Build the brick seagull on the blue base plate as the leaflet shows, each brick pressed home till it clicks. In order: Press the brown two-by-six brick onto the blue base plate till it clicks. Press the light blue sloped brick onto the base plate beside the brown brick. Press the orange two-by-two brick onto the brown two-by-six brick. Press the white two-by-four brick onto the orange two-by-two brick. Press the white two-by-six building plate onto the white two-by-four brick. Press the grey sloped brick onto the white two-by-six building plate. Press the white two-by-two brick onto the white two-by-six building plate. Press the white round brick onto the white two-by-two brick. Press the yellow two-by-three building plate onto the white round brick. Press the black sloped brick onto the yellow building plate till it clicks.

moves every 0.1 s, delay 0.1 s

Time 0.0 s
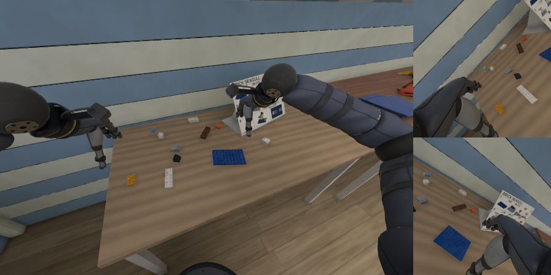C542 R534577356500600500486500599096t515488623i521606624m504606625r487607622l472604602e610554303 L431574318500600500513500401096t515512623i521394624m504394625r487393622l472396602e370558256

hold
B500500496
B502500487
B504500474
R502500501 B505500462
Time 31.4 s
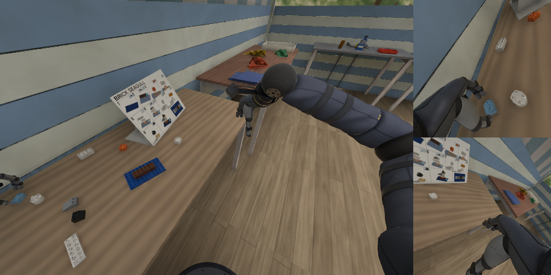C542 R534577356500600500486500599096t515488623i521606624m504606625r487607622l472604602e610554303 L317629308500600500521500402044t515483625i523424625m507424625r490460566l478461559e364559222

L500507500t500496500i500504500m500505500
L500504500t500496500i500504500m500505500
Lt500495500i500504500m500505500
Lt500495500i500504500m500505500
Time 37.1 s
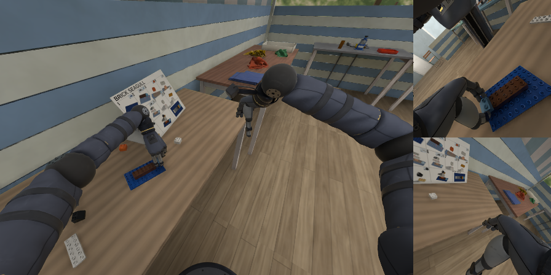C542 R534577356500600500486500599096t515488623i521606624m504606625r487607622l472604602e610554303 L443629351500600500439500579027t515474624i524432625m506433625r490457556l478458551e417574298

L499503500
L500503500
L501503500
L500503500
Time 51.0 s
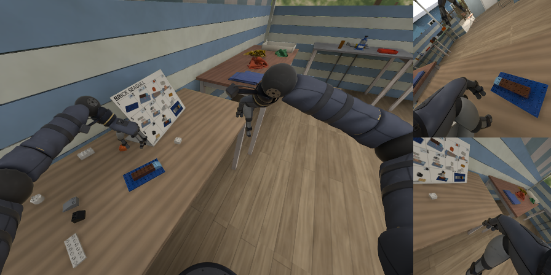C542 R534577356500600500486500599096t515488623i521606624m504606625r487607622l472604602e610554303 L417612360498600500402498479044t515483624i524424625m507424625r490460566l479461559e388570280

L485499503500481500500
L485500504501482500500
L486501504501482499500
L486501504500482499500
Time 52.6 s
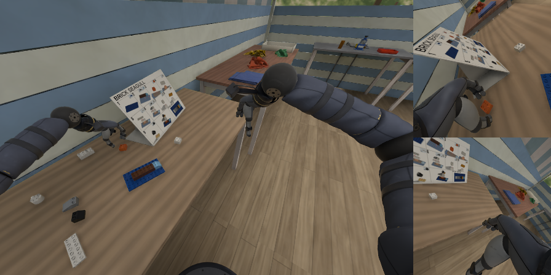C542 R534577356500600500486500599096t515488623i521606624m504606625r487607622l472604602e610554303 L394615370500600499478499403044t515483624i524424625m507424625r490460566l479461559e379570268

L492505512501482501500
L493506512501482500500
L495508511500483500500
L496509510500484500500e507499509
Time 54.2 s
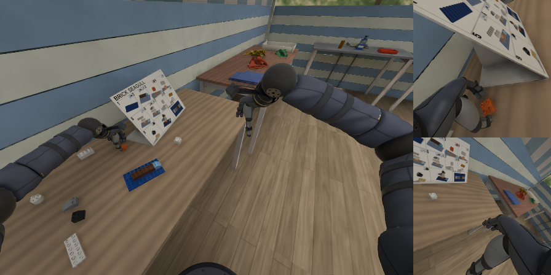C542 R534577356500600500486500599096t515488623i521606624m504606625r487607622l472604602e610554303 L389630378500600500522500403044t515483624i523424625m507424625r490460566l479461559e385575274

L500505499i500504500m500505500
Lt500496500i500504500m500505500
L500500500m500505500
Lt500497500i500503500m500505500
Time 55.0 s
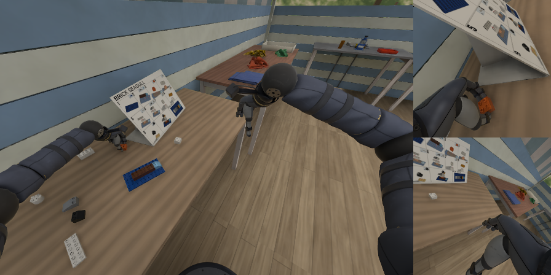C542 R534577356500600500486500599096t515488623i521606624m504606625r487607622l472604602e610554303 L389632378500600500522500403030t515477624i524432625m507432626r490460566l479461559e385576274

Lt500497500i500499500m500502500
L500498500t501492499i500501499m500505499r500500499l500499499
L500495500500497500500t501487497i499503498m499506498r500500497l501500497
L500491499500494500500t501487497i499506498m499506498l501499497
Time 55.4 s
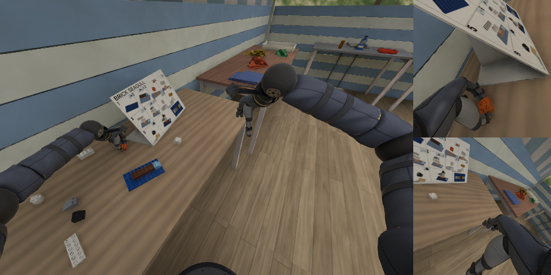C542 R534577356500600500486500599096t515488623i521606624m504606625r487607622l472604602e610554303 L389632378500600500523500403029t515476624i524432625m507433625r490460566l478461559e385575274

L503485497500493501500i499507498m499507497r500500497
L507480493500493500500m500507498r500500497l501500498
L516477485500493500500l500500498
L524477476499493500500r500500497l500500498
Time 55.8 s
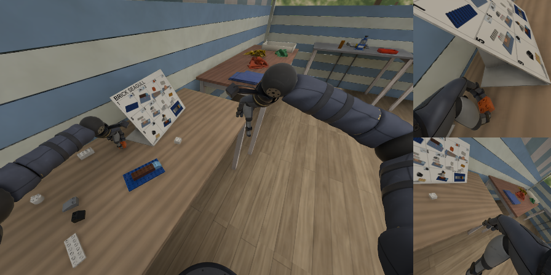C542 R534577356500600500486500599096t515488623i521606624m504606625r487607622l472604602e610554303 L391625376500600500533500406027t515475624i523433625m506433625r490460562l479461555e383573272

L532480469499493500500e489493488
L536483466500493500500r500500497l500499498e490493489
L538488464500493500500
L538492463499493500500
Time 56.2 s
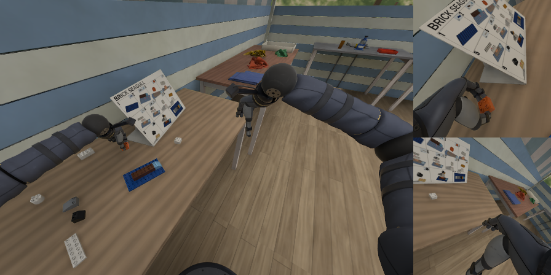C542 R534577356500600500486500599096t515488623i521606624m504606625r487607622l472604602e610554303 L408616361499600501544501410027t515475624i523433625m506433625r491460558l479460553e378571267

L539496462499493499500t500488498r499499498l500499498
L538500463499493499500
L535506467499493500500
L529512472499493500500t500487497r500498499
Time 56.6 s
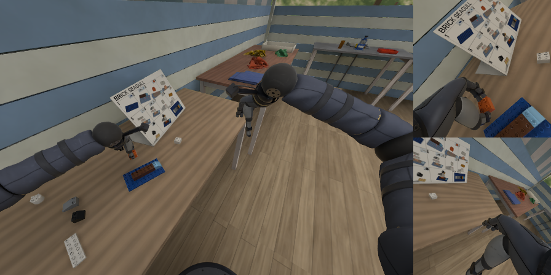C542 R534577356500600500486500599096t515488623i521606624m504606625r487607622l472604602e610554303 L424616345500600501554501416027t515476625i523433625m506434625r490459556l478459551e379573267

L520517482499493500500e508508507
L510519491499494500500
L504514496499496500500
L501509498
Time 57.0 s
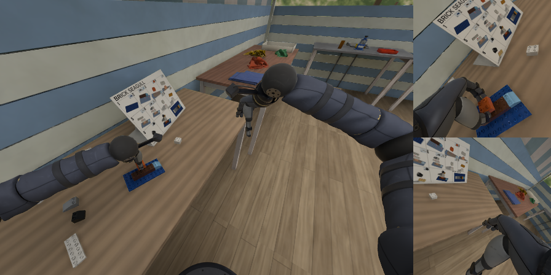C542 R534577356500600500486500599096t515488623i521606624m504606625r487607622l472604602e610554303 L430623340500600500561500421027t514475624i523433625m506433625r490457556l478459551e382577269

L500505500
hold
hold
hold
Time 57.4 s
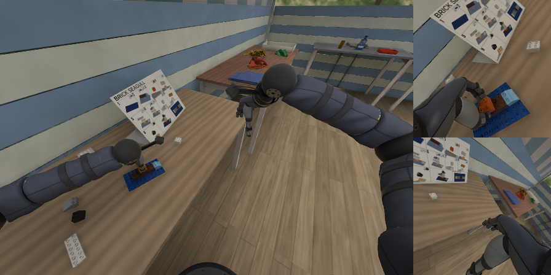C542 R534577356500600500486500599096t515488623i521606624m504606625r487607622l472604602e610554303 L430624340500600500562500421027t514475624i523433625m506433625r490457556l478459551e382578269

L500500498
L499501497
L499502498i500505499
L499503500
L500503500
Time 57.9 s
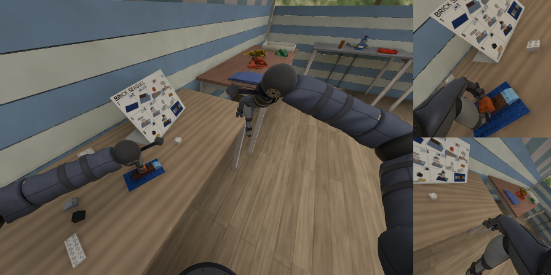C542 R534577356500600500486500599096t515488623i521606624m504606625r487607622l472604602e610554303 L430625339500600500561500421027t514475624i524433625m506433625r490457556l478459551e382578269

L500503500
hold
hold
L500503500t501484496i499507499m500509497
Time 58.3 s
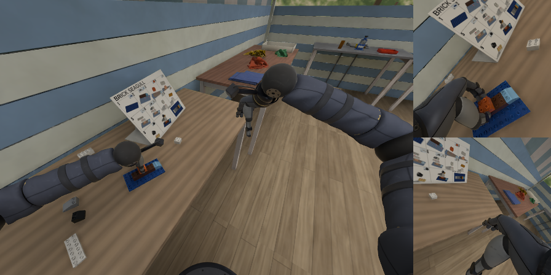C542 R534577356500600500486500599096t515488623i521606624m504606625r487607622l472604602e610554303 L430625339500600500561500421027t515475624i524433625m506433625r490457556l478459551e382578268

L500506500t502475492i498512497m499513495r500500501l500500501
L500508500t503470489i498514496m499515493
L500510500t503469488i498515495m499516493
L500510500t503469489r500499499
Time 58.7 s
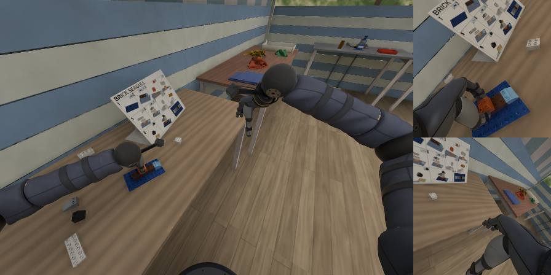C542 R534577356500600500486500599096t515488623i521606624m504606625r487607622l472604602e609554304 L430627340500600500561501421026t514475624i523434625m506434625r490457557l478459552e382579269

L500512499l500500499
L500514499
L499516499
hold
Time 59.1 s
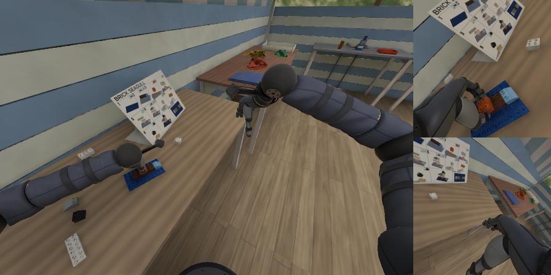C542 R534577356500600500486500599096t515488623i521606624m504606625r487607622l472604602e609554304 L429627341500600502562501421025t514475624i523434625m506435624r490457556l478459551e382580269

L499516499
L499516499498501500500
hold
hold
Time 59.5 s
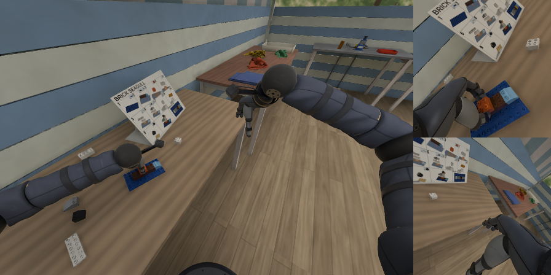C542 R534577356500600500486500599096t515488623i521606624m504606625r487607622l472604602e609554304 L429627341500600501561501421025t514475624i523435625m506435624r490457556l478459551e382580269

L500512499
L500508499
L500504499
L500501499t503476493i499511497m500511496
L500500499t501492498i500504499m500504499
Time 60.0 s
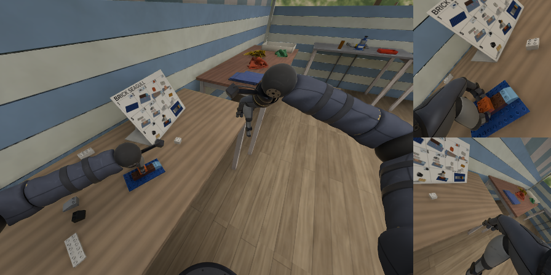C542 R534577356500600500486500599096t515488623i521606624m504606625r487607622l472604602e610554303 L430627340500600500561500421026t514475624i523434625m506434624r490457556l478459551e382579268

Lt500501500i500499500m500499500
Lt499502500i500498500m500498500
Lt499503500i500497500m500497500
Lt500503500i500496500m500496500
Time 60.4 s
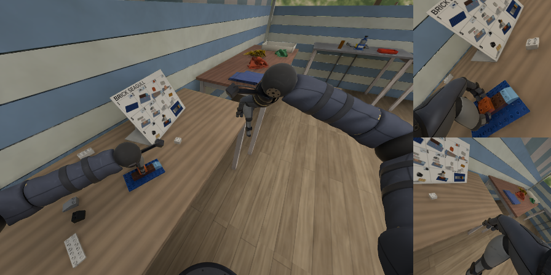C542 R534577356500600500486500599096t515488623i521606624m504606625r487607622l472604602e610554303 L430627339500600500561500421031t514478624i523432625m506432625r490457556l478459551e382579268

Lt500506500i500493500m500493500r500502503l501501504
Lt501504500r500504505l500501503
Lm500496500r500501505l501502505
Lr500501503l500501503
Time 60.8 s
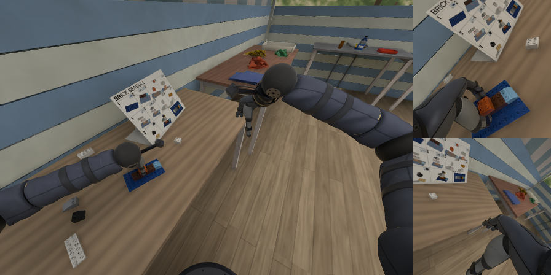C542 R534577356500600500486500599096t515488623i521606624m504606625r487607622l472604602e610554303 L430627339500600500561500421043t515483624i523425625m506425625r490460560l478460554e382579268

Li500499500r500500502
L500499500r500500502l500500502
L500497500r500500502
L500494500r500500502l501500502
L499490500r500500502l501500502
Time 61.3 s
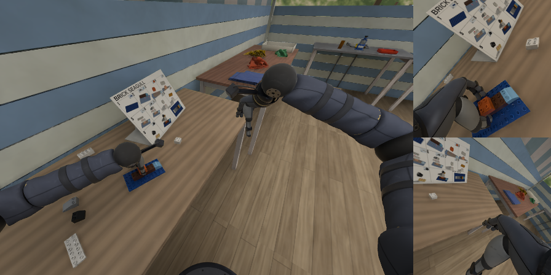C542 R534577356500600500486500599096t515488623i521606624m504606625r487607622l472604602e610554303 L430626339500600500561500421044t515483624i523424625m506424625r490459563l478461558e382579268

L495483502500498500500r500500502
L488478504500496500500r500500502
L475480508500496500500e491485495
L463484512500496500500
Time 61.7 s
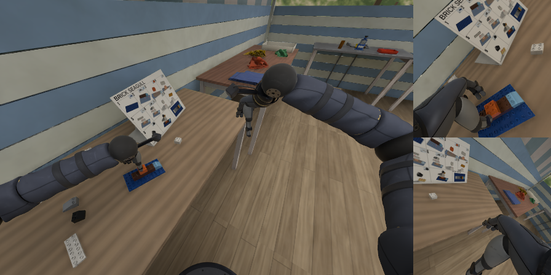C542 R534577356500600500486500599096t515488623i521606624m504606625r487607622l472604602e609554303 L424617341500600500564500423044t515483624i523424625m506424625r490460566l479461559e380574267

L455488516500496500500
L452492517500497500500
L451494517500497500500
L451496516501496500500
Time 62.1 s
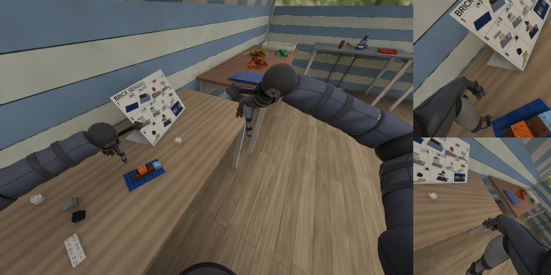C542 R534577356500600500486500599096t515488623i521606624m504606625r487607622l472604602e610554303 L406614347500600499568500426044t515483624i523424625m506424625r490460566l479461559e375570262

L451498516501496500500
L451499517500496500500e497494497
L451500517500496500500e499494501
L452502517500496501500e501496503
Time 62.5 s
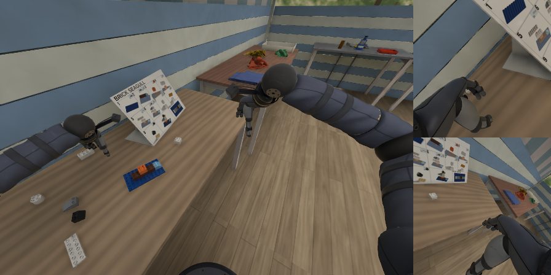C542 R534577356500600500486500599096t515488623i521606624m504606625r487607622l472604602e610554303 L384613354501600499572499431044t515483624i523424625m506424625r490460566l479461559e374568261

L452503517501496501500
L452505516501496500500
L453507516501496500500
L456509516500496501500
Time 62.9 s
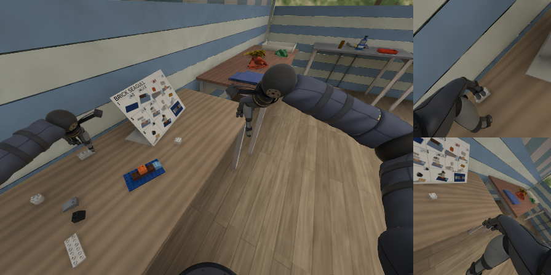C542 R534577356500600500486500599096t515488623i521606624m504606625r487607622l472604602e610554303 L362615361501600500576499435044t515483624i523424625m506424625r490460566l479461559e376568265

L464512514500496501500
L473514510501496501500
L484513506501496501500
L493511502500497501500
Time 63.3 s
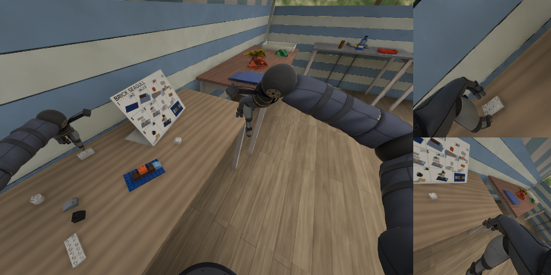C542 R534577356500600500486500599096t515488623i521606624m504606625r487607622l472604602e610554303 L347620366500600500580500440044t515483624i523424625m506424625r490460566l479461559e381569271

L499507501
L501502500500499500500
L501500500
hold
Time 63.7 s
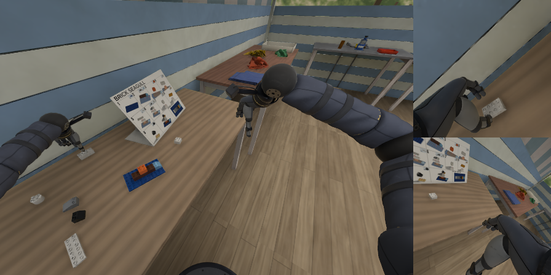C542 R534577356500600500486500599096t515488623i521606624m504606625r487607622l472604602e610554303 L346622366500600500581500442044t515483624i523424625m506424625r490460566l479461559e382570272

L500501500
L500505500
L501511500
L501516500
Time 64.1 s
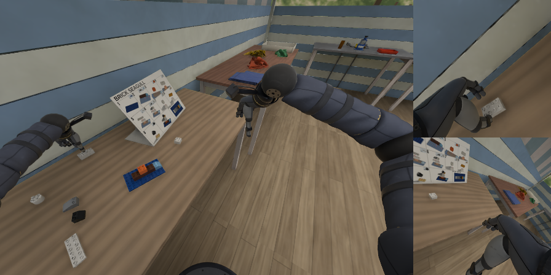C542 R534577356500600500486500599096t515488623i521606624m504606625r487607622l472604602e610554303 L347625366500600500581500442044t515483624i523424625m506424625r490460566l479461559e382571272

L500518500
L500515500
L500511500t500496500i500503500m500503500
L500507500t500495500i500504500m500504500
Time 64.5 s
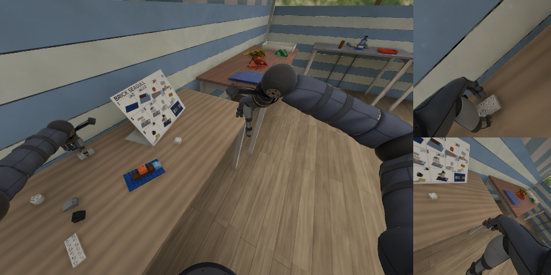C542 R534577356500600500486500599096t515488623i521606624m504606625r487607622l472604602e610554303 L347631366500600500581500442042t515482624i523425625m506425625r490460566l479461559e384574273

L500505500i500504500m500504500
Lt500496500i500504500m500504500
Lt500496500i500504500m500504500
Li500504500m500504500
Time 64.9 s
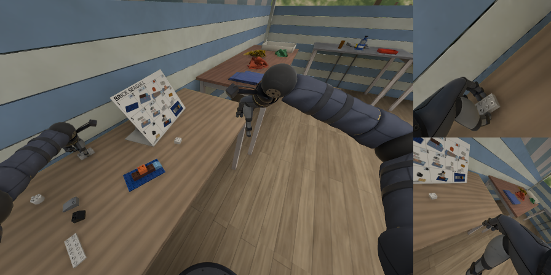C542 R534577356500600500486500599096t515488623i521606624m504606625r487607622l472604602e610554303 L347633366500600500581500442032t515477624i523430625m506430625r490460566l479461559e384574273

Lt500496500i500504500m500504500
L500500500t500501500i500504500m500499500
Lt500497500i501500500m500501500
Lt501492498i500502499m500503499r500500498l500500499
